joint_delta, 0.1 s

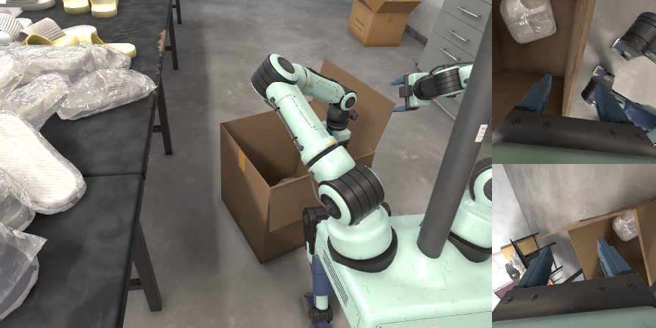R joints -51 -12 -27 140 -112 33 12, 361 -150 714, 77 3 -63, -63 -3 -77, 75. L joints 20 42 55 113 -67 63 0, 309 52 516, -6 -1 -100, -94 -34 6, 73. Torso joints 19. Camera -508 471 1232, 74 -12 -66, -12 -99 4

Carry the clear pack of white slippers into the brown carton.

R513454511501536509448500 L502501501502503497499500
